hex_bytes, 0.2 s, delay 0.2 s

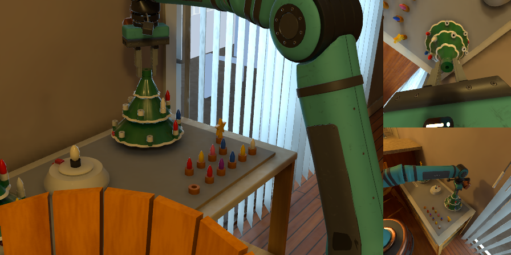R -111 407 1290, 0 100 0, -93 0 -37, 28. Camera 613, 1 40 92, 100 -2 0

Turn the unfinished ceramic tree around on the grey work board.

7FE7FD7FD8058093CCD74
